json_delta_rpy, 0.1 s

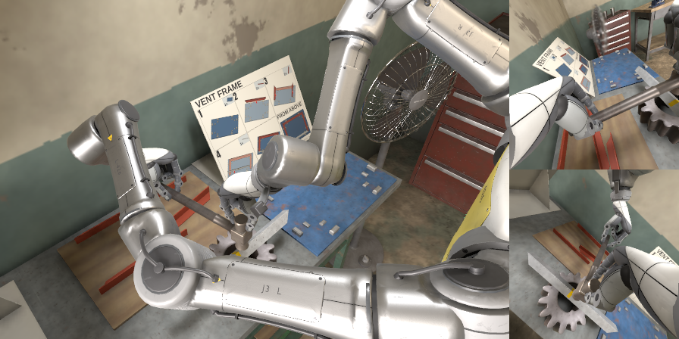R 505 160 216, -7 -1 -100, 100 5 -7, 14, tips 15 30 134, 16 70 135, 7 49 67, -11 47 60. L 713 169 185, -26 -1 -97, -5 100 0, 6, tips 16 -35 134, 17 -65 135, 7 -48 67, -11 -47 60. Base. Camera 177 543 834, 44 -58 -68, -79 -61 0

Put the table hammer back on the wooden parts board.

{"right": {"position": {"x": 6.5, "y": -4.5, "z": -1.0}, "rotation": {"roll": 0.1, "pitch": 0.1, "yaw": 5.0}, "grip": 0.00}, "left": {"position": {"x": 2.1, "y": 12.5, "z": -0.6}, "rotation": {"roll": 0.0, "pitch": 0.1, "yaw": 4.9}, "grip": 0.00}}
